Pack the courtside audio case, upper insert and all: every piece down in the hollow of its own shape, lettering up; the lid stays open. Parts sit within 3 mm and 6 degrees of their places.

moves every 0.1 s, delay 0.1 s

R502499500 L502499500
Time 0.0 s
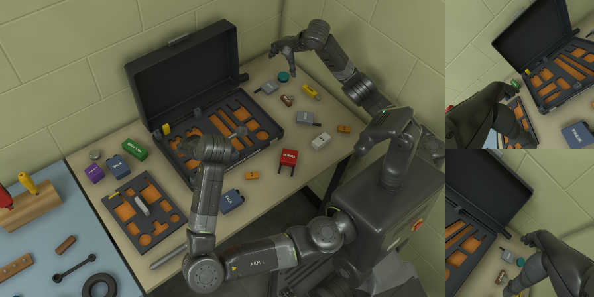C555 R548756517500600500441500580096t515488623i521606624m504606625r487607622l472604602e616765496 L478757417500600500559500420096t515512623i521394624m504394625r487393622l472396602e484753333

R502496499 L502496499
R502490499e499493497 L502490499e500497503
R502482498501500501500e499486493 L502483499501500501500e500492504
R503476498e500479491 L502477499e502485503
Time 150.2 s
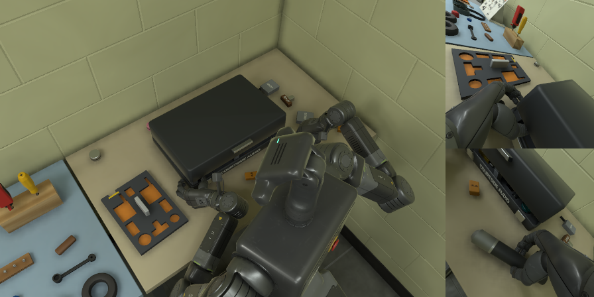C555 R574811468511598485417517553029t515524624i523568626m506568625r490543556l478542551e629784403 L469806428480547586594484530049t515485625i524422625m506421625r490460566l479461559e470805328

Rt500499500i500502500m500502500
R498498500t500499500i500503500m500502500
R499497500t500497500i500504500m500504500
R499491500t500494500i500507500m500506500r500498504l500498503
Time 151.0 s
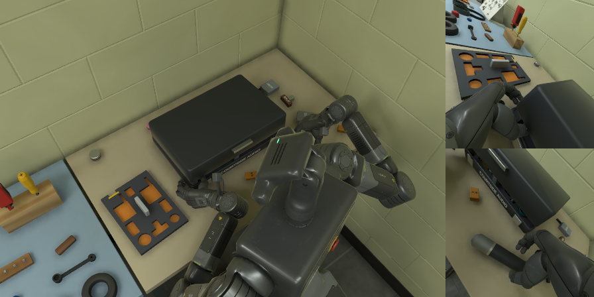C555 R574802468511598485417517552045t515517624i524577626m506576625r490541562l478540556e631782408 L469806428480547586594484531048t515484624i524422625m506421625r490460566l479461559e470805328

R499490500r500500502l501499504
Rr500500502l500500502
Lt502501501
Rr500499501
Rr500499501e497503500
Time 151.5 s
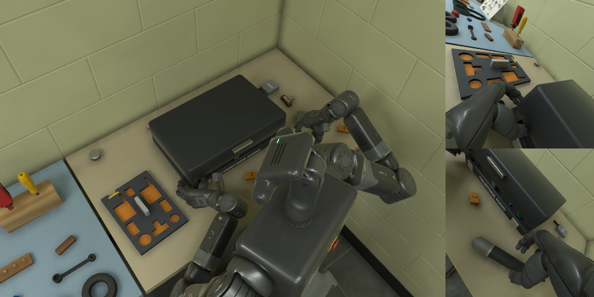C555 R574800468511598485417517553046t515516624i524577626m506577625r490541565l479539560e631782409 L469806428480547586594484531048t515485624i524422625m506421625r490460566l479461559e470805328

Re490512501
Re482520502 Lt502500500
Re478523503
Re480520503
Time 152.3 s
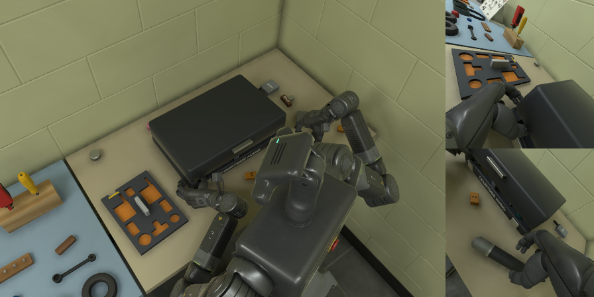C555 R574800468511598485417517553046t515516624i524577626m506577625r490540566l479539560e622791410 L469806428480547586594484530048t515485624i524422625m506421625r490460566l479461559e470805328

R499484509e507489516
R497475525501501500500t500505500m500495500
R494471540502502501500m500499500
R489472555503503502500t500508499i499495499m500496499r500500498l500500498
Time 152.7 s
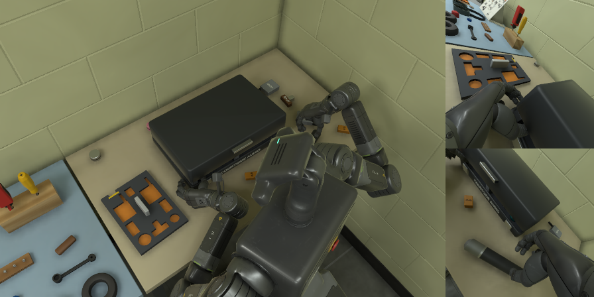C555 R573791477510599486417516554035t515522624i524571626m506571625r490540566l479539560e624785423 L469806428480547586594484531048t514485624i524422625m506421625r490460566l479461559e470805328

R485478562503503502500t500501500i500499500m500499500r500500501l501500500
R480487564503504502500i500501500r500500501
R477495564504504502500l500500501 Lt503499500
R476499564504504502500m500501500
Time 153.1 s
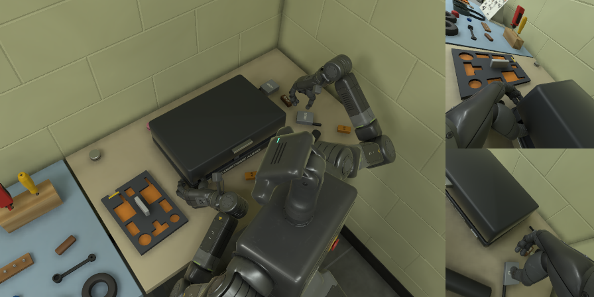C555 R566786504506599489420511558032t515523624i524571625m506570625r490540566l479539560e620776443 L469806428480547586594484530048t514485624i524422625m506421625r490460566l479461559e470805328

R474500564505503502500
R472500564505503502500 Lt504500500
R472501561505504502500
R476500552504504502500
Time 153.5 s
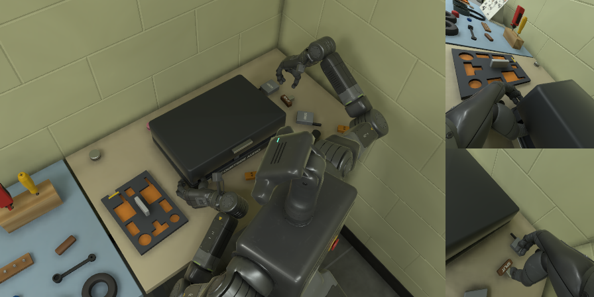C555 R555786530503600494422507562033t515523624i524571625m506571625r490540566l479539560e613763459 L469806428480547586594484531048t515484624i524422625m506421625r490460566l479461559e470805328

R480500541
R483500534503502501500
R484500533504502501500
R484501532503502502500
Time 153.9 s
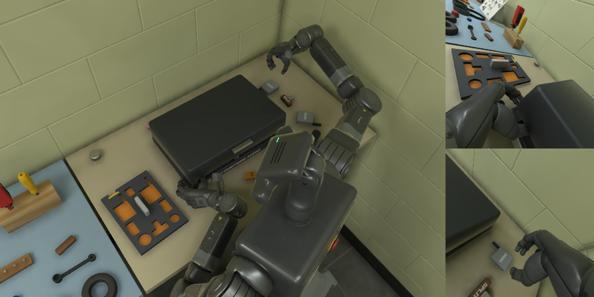C555 R548786546502600497424504565033t515523624i524571625m506571625r490540566l479539560e606752468 L469806428480547586594484530048t515485624i524422625m506421625r490460566l479461559e470805328

R484500531503502502500
R486500523
R489500513
R493500505
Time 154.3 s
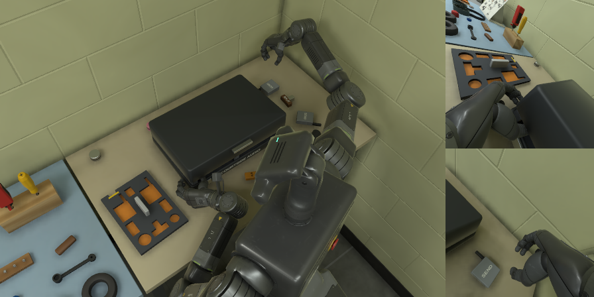C555 R543786556500600499426501567033t515523624i524571625m506571625r490540566l479539560e594754473 L469806428480547586594484530048t515485624i524422625m506421625r490460566l479461559e470805328

hold
hold
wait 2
R500499499
R501499499
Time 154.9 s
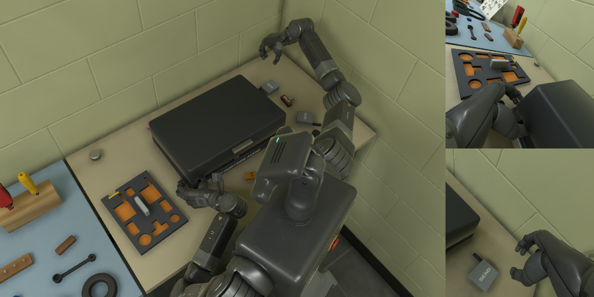C555 R543786556500600499426501567033t515523624i524571625m506571625r490540566l479539560e593754474 L469806428480547586594484530048t515485624i524422625m506421625r490460566l479461559e470805328

hold
hold
hold
R496492497501501499500
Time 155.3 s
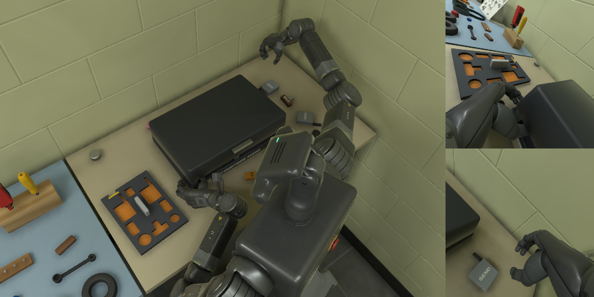C555 R543786557500600499426500567033t515523624i524571625m506571625r490540566l479539560e593754474 L469806428480547586594484530048t515485624i524422625m506421625r490460566l479461559e470805328

R490485494
R477478487499501498500 Lt503499501
R462476480497501497500
R447480474496501496500
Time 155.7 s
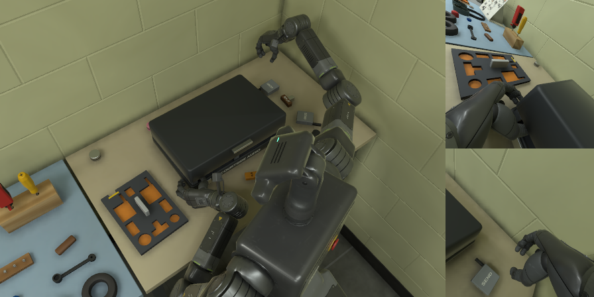C555 R535779552503600498427503568033t515523624i524571625m506571625r490540566l479539560e590753475 L469806428480546586594484530048t515485625i524422625m506421625r490460566l479461559e470805328

R439488471496502496500
R436495469495502495500 Lt504499500
R436498469495502495500
R436499468495501495500
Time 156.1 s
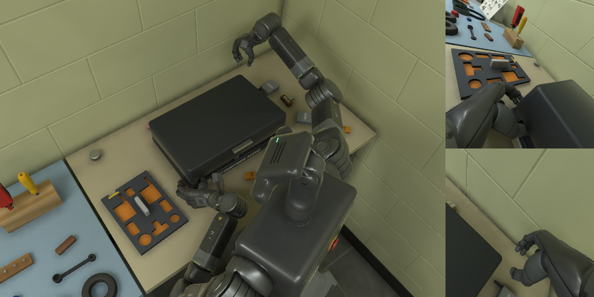C555 R509776539509599492429513569033t515523624i524571625m506571625r490540566l479539560e574755478 L469806428480547586594484530049t515485625i524422625m506421625r490460566l479461559e470805328

R437500468495501495500
R436500468495502496500 Lt504498499
R436500469495502496500
R437500469496502495500
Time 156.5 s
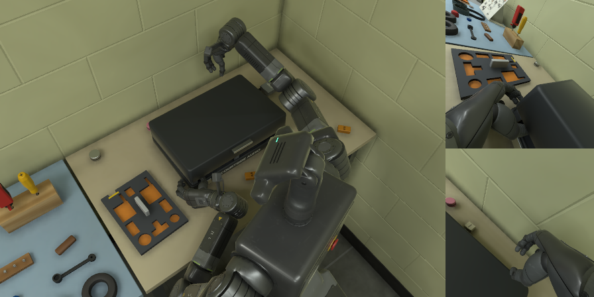C555 R484776526516597484432522570033t515523624i524571625m506571625r490540566l479539560e551754477 L469806428480547586594484530048t515484624i524422625m506421625r490460566l479461559e470805328

R437503468496502495500
R440512469496502496500
R444524471495501496500
R457537478497501497500
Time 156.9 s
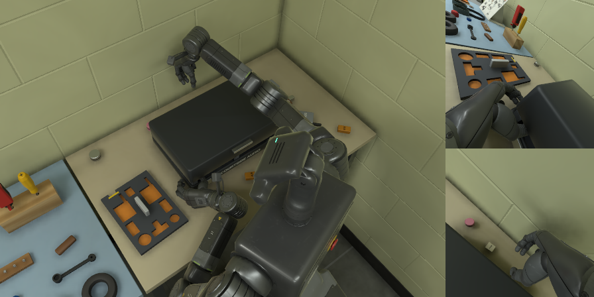C555 R462780515521595478435531570033t515523624i524571625m506571625r490540566l479539560e533751472 L469807428480547586594484530048t515484624i524422625m506421625r490460566l479461559e470805328

R471543485498501498500
R486546492 Lt504499501
R495543497
R500535499
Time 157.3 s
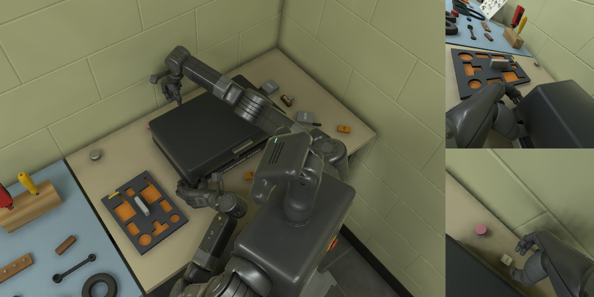C555 R451800510524594475437535569033t515523624i524571625m506571625r490540566l479539560e520753463 L469807428480547586594484530049t515485624i524422625m506421625r490460566l479461559e471805328

R500524499
R500511499
hold
hold
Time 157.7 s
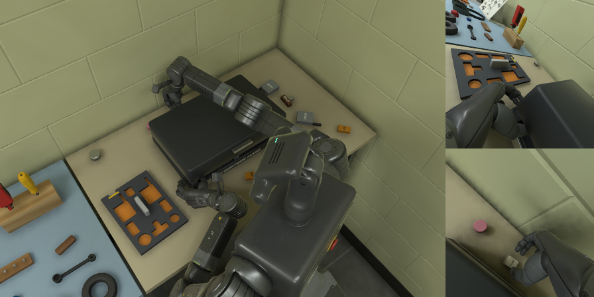C555 R451807510524594475437535569033t515523624i524571625m506571625r490540566l479539560e520756462 L469807428480547586594484530048t515485625i524422625m506421625r490460566l479461559e471805328

hold
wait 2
R501498498
hold
R501498499
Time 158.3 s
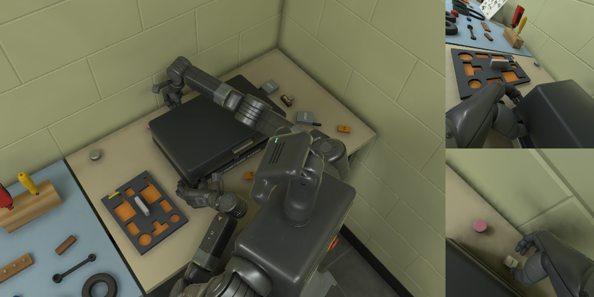C555 R451806510523594475437534569033t515523624i524571625m506571625r490540566l479539560e521756462 L469807428480547586594484530048t515485625i524422625m506421625r490460566l479461559e471805328

hold
hold
hold
Re503498503
Re504495505
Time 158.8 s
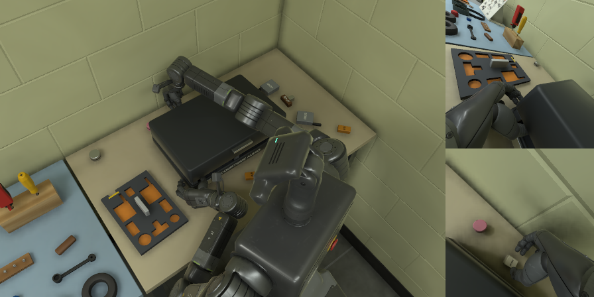C555 R451806510523594475437534569033t515523624i524571625m506571625r490540566l479539560e521756463 L469807428480547586594484530048t515485625i524422625m506421625r490460566l479461559e470805328

Re505492506 Lt503498499
Re505490506
Re505490506
Re504490506
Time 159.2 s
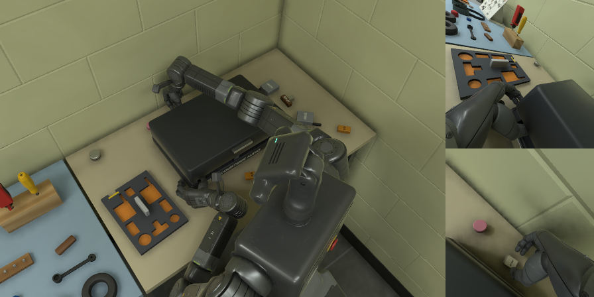C555 R451806510524594475437534569033t515523624i524571625m506571625r490540566l479539560e522753465 L469806428480547586594484530047t515484624i524422625m506421625r490460566l479461559e470805328

Re504490505
Re503490504 Lt504500501
hold
hold
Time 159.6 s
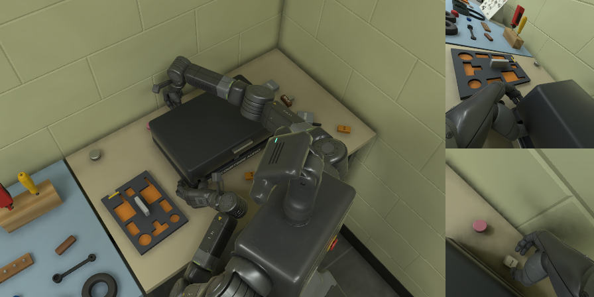C555 R451806510524594475437534569033t515523624i524571625m506571625r490540566l479539560e524749467 L469806428480547586594484530048t515484624i524422625m506421625r490460566l479461559e470805328

hold
R501503497
R503508495500501500500
R503510494
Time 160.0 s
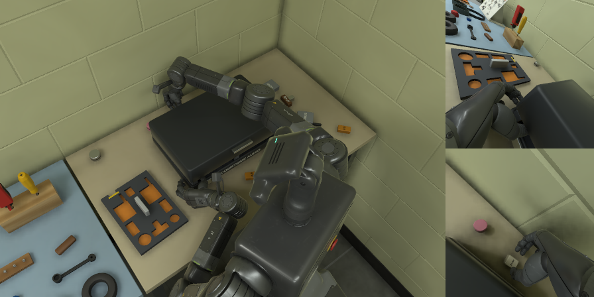C555 R451808509523594475437534570033t515523624i524571625m506571625r490540566l479539560e525750467 L469807428480547586594484530048t515485624i524422625m506421625r490460566l479461559e470805328

R503510495500501501500
R502507496
R501503498
R500500499
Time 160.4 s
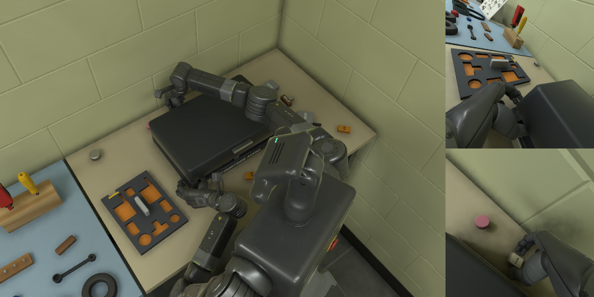C555 R452812508522594474437534570033t515523624i524571625m506571625r490540566l479539560e527752468 L469807428480547586594484530048t515485624i524422625m506421625r490460566l479461559e470805328

R500500499
R500500499
R500500499501500501500
R499499500503500503500
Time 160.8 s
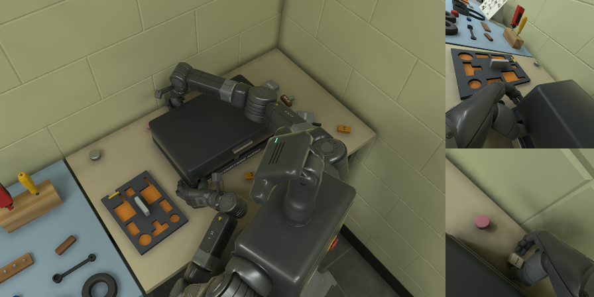C555 R452812508522594475437533570033t515523624i524570625m506571625r490540566l479539560e527753468 L469807428480547586594484530048t515485624i524422625m506421625r490460566l479461559e470805328

R498499502506500504500e512501506
R497499503508500506500
R496498503508500507500
R496499502507500507500
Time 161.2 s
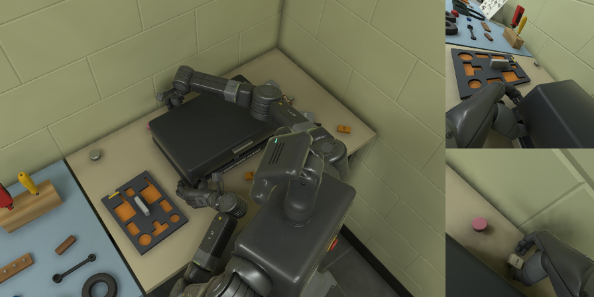C555 R451812510514598484435521573033t515523624i524571625m506571625r490540566l479539560e533754470 L469807428480547586594484530048t515485624i524422625m506421625r490460566l479461559e470805328

R497498502506500506500
R499499501505500504500
R499498500
R499499499501500501500
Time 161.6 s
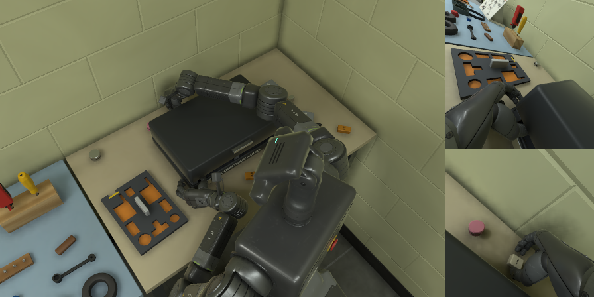C555 R449812511508599491434512574033t515523624i524571625m506571625r490540566l479539560e536755472 L469807428480547586594484530048t515485624i524422625m506421625r490460566l479461559e470805328

hold
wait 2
Rt500505500i500495500m500495500
R501499499
Rt500505500i500495500m500495500
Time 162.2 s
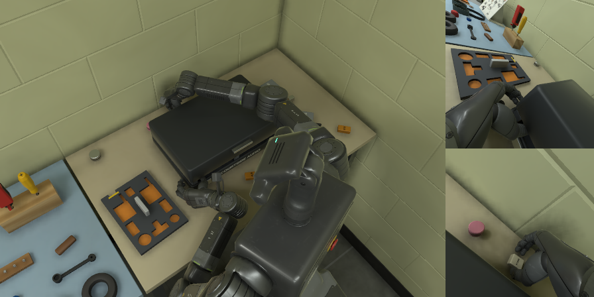C555 R449812511508599491434512574028t515525624i524568625m506568625r490540566l479539560e536755472 L469807428480547586594484530048t515485624i524422625m506421625r490460566l479461559e470805328

Rt500504500i500495500m500495500
Rt500504500i500495500m500495500
Rt500501500i500499500m500499500
Rt500509498i499497499m500498499r500500499l500500499
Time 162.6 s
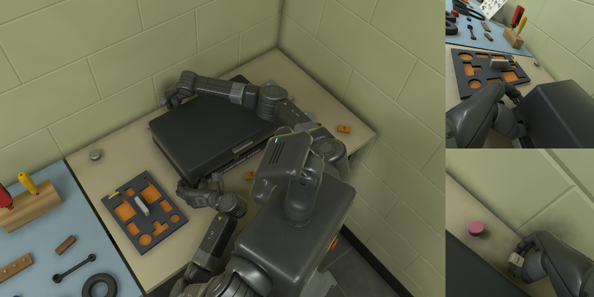C555 R449812511508599491434512574021t515527625i524564626m506564626r490540566l479539560e536755472 L469807428480547586594484530048t515485624i524422625m506421625r490460566l479461559e470805328

Rt501516495i499494498m499494497r500500497l500500497
Rt502521493i499491497m499491496l501500497
Rt502519494r500500497
Rt502519494i498489497m500490496r500500497l501501498
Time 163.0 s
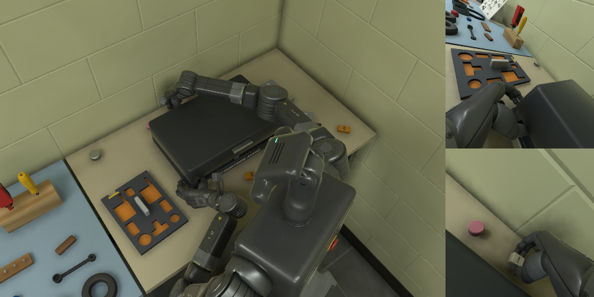C555 R449812511508599491434512574019t515530624i524564625m506564625r490540563l479539557e536755472 L469807428480547586594484530048t515485624i524422625m506421625r490460566l479461559e470805328

R500494499r500500497l501500498
R500486499r500500497l500500498
R500473499r500500497l500500498
R500460498
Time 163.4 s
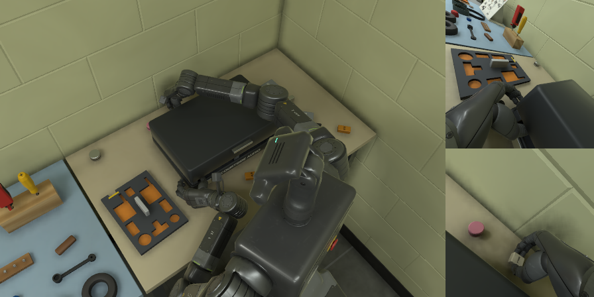C555 R449809511508599491434512574019t515530624i523564626m506564625r491540560l479539554e537753472 L469807428480547586594484530048t515485624i524422625m506421625r490460566l479461559e470805328

R495449492500498500500r500501498l500501498
R488444482500494499500e493476502
R478444467500490499500e485474499
R469448452500486500500r499501499l500501499
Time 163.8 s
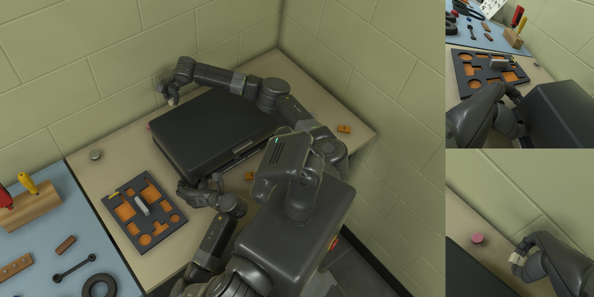C555 R447792508508599491432512572019t515530624i523564626m506564625r491541558l479540552e536747474 L469806428480547586594484530048t515485624i524422625m506421625r490460566l479461559e470805328

R463461442500484500500
R460477438500483500500
R460500438500482500500r500501499
R459521438499482500500e468509477
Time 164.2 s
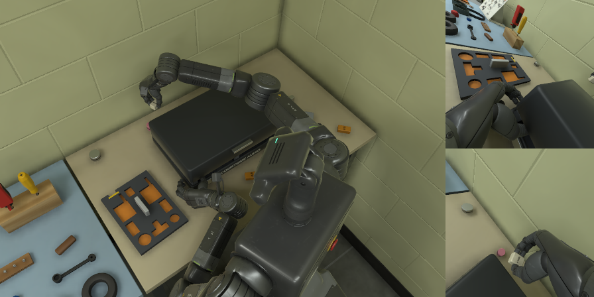C555 R431776484510599494416512553019t515530624i523564626m506564625r490542557l478541552e522741467 L469807428480547586594484530048t515485624i524422625m506421625r490460566l479461559e470805328

R463540443499483500500e471516476
R468549451500486500500
R478553464500490500500
R488551480500494501500
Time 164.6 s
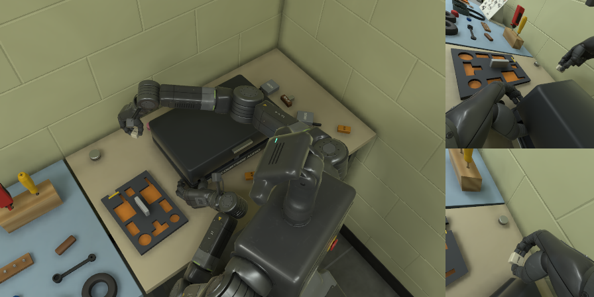C555 R417793462512599496406513533019t515530624i523564626m506564625r490542556l478541551e511749457 L469807428480547586594484530048t515485624i524422625m506421625r490460566l479461559e471805328

R496543492
R500532498
R501518500
hold
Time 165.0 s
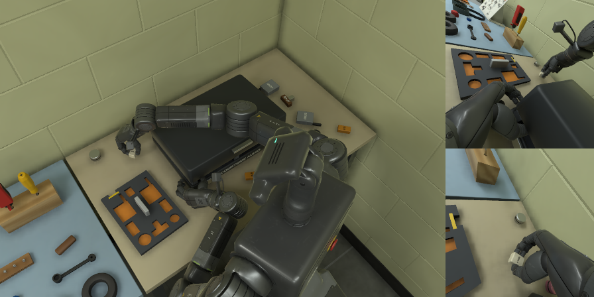C555 R415809459512599496405512529019t515530624i523564626m506564625r490542556l478541551e511756454 L469807428480547586594484530049t515485624i524422625m506421625r490460566l479461559e471805328

hold
hold
hold
R500500500
R500502500
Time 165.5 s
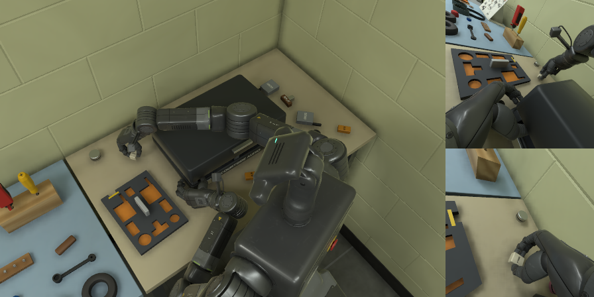C555 R415810459512599496405512530019t515530624i523564626m506564625r490542556l478541551e511756454 L469807428480547586594484530049t515485624i524422625m506421625r490460566l479461559e471805328

R501504499
R501504499
R501504499
R500503499 Lt504498500
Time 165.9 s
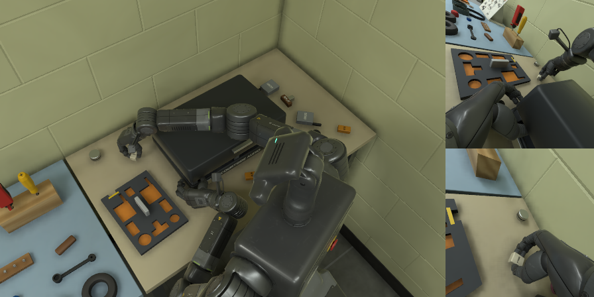C555 R415812459512599496405512530019t515530624i523564626m506564625r490542556l478541551e511757453 L469807428480547586594484530049t515485624i524422625m506421625r490460566l479461559e471805328

hold
hold
Rt501515496i499492498m499493498
Rt500505499i500497499m500497499 Lt503498500
R501499499t500499500i500501500m500501500
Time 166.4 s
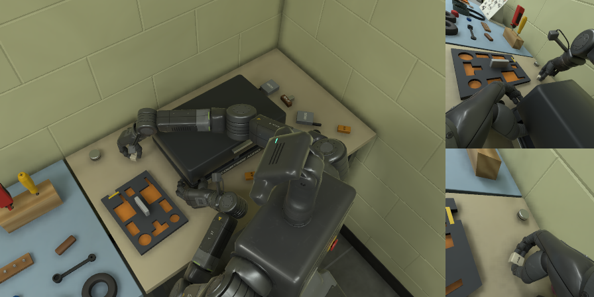C555 R415812459511599496405512530019t515529624i523564626m506564625r490542556l478541551e511757453 L469807428480547586594484530048t515485624i524422625m506421625r490460566l479461559e471805328

Rt500499500
Rt500499500i500502500m500502500
R501496499t500498500i500503500m500503500
R500488499t500495500i500507500m500506500r500499501l500499501
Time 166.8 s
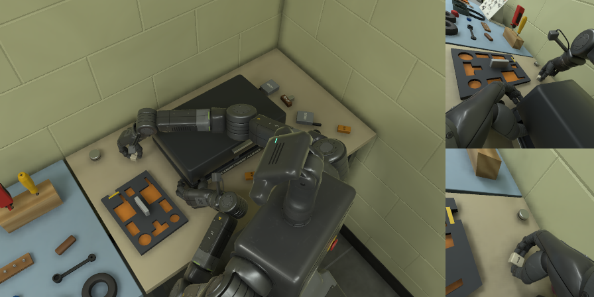C555 R415813459512599496405512530024t515527625i523566626m506566625r490542556l478541551e511757453 L469807428480547586594484530048t515484624i524422625m506421625r490460566l479461559e471805328

R500479499t500494500m500506500r500497503l500499504
R500474499r500499506l500499503
R501474499r500499504l501499506e500485506
R500481499r500500503e499488504 Lt504499500
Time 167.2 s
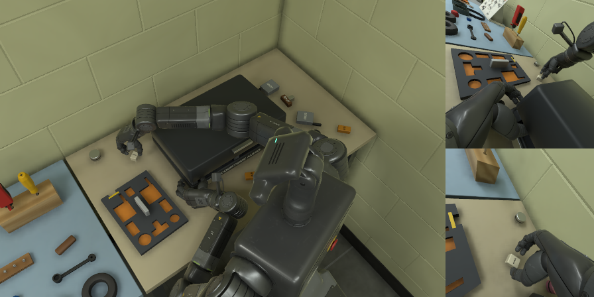C555 R415805459511599496405512530035t515521625i523572626m506572625r490540561l478540555e511753455 L469807428480547586594484530048t515484624i524422625m506421625r490460566l479461559e471805328

Rr500500502
Rr500500502 Lt504499500
Rr500500502l500500501
Rr500500502
R501494500t500497500i500503500m500503500r500500502
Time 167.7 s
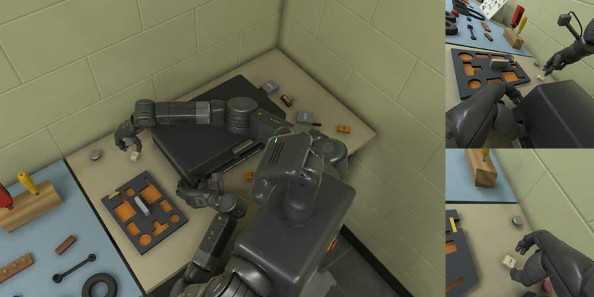C555 R415802459512599496405512530036t515521625i523572626m506572625r490540564l479539559e511752456 L469807428480547586594484530048t515485624i524422625m506421625r490460566l479461559e471805328

R501487501
R504475509499501501500
R508464521498503501500
R514458539496504502500
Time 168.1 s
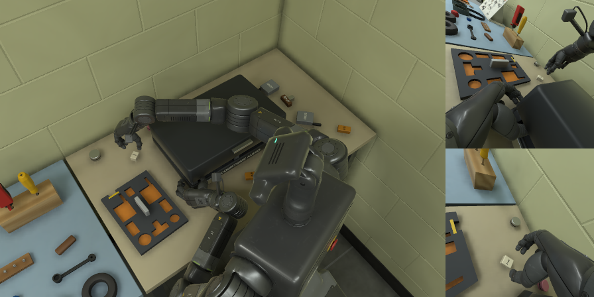C555 R416795461511599495405512530042t515518624i523575626m506575625r490540566l479539559e512748458 L469807428480547586594484530048t515485624i524422625m506421625r490460566l479461559e471805328

R519457553494506504500
R522469560493507504500
R521489557494506504500
R516514544495505503500
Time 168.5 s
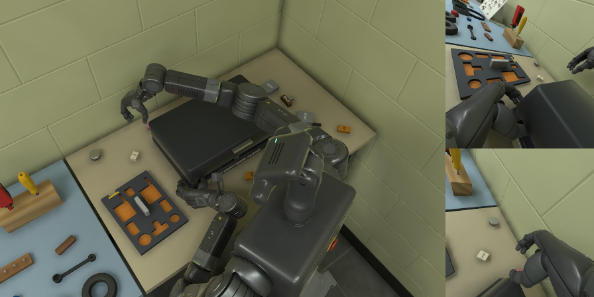C555 R423781483505599486408510537042t515518624i523575626m506575625r490540566l479539559e519743465 L469807428480547586594484530048t515484624i524422625m506421625r490460566l479461559e471805328

R510533529497503502500
R505543514499502501500
R502546504e502519496
R501539499e501515497
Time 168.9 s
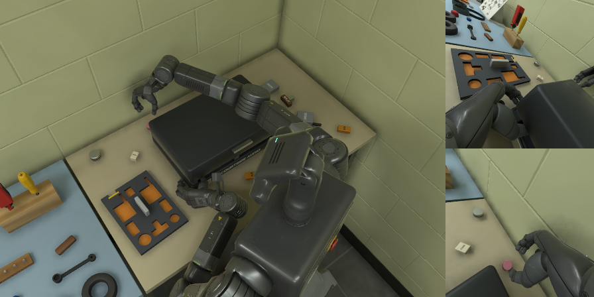C555 R426795494502598482409510541042t515518624i523575626m506575625r490540566l479539559e520750464 L469807428480547586594484530048t515484624i524422625m506421625r490460566l479461559e471805328

R501528498 Lt503499501
R500517498
hold
hold
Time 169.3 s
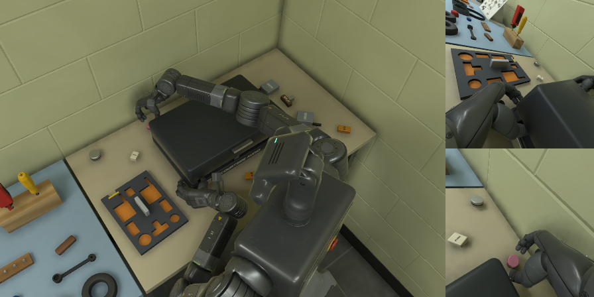C555 R426806494502598482409509541042t515518624i523575626m506575625r490540566l479539559e520753463 L469807428480547586594484530049t515485625i524422625m506421625r490460566l479461559e471805328

hold
hold
R500502498
R500506498500500501500 Lt504498499
R500512497
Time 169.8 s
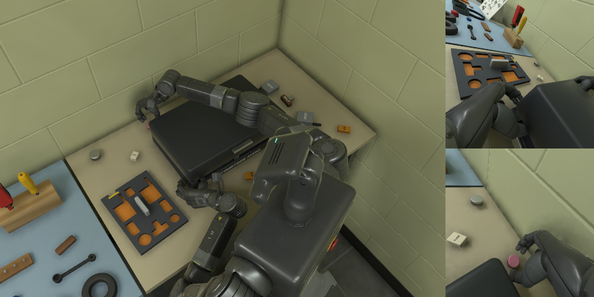C555 R426807493502598482409509541042t515518624i523575626m506575625r490540566l479539559e520754463 L469807428480547586594484530048t515485625i524422625m506421625r490460566l479461559e471805328

R500515498
R499510498
R500503499
hold
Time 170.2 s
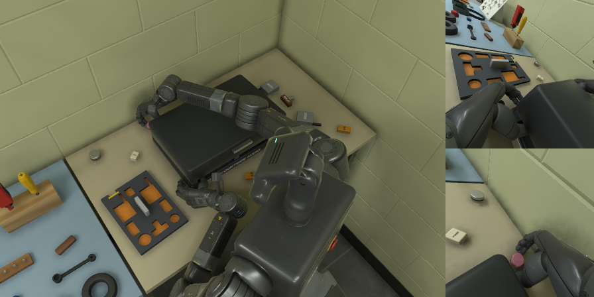C555 R426812493501598482409509541042t515518624i523575626m506575625r490540566l479539559e519756461 L469807428480547586594484530048t515484624i524422625m506421625r490460566l479461559e471805328

hold
Lt503500500
Rt500504500i500496500m500497500 Lt503500501
Rt500506500i500494500m500495500
R501499499501500500500t500506500i500494500m500495500
